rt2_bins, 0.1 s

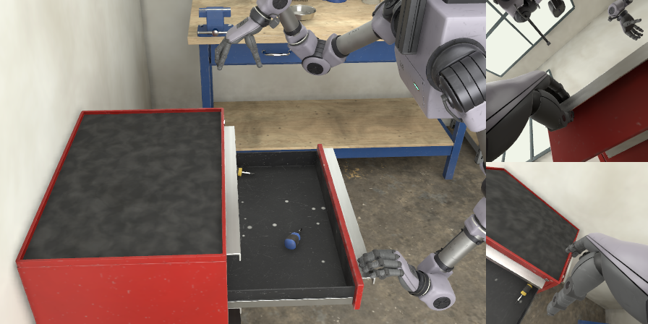R 495 -270 394, 0 0 -100, 100 0 0, 96, tips 15 -12 123, 26 105 124, 5 106 125, -16 106 122, -40 102 103. L 203 241 64, 100 0 -8, -8 1 -100, 10, tips 15 -38 122, 22 -63 125, 5 -63 124, -12 -63 121, -31 -62 109. Base. Camera 542 1179 1039, -3 -82 -57, -100 4 0

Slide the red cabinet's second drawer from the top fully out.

0 128 128 128 128 128 128 0 128 128 128 128 128 128 128 128 128 128 128 128 128 128 128 119 128 128 128 128 128 255 128 128 128 128 128 128 128 128 128 128 128 128 128 128 128 128 128 128
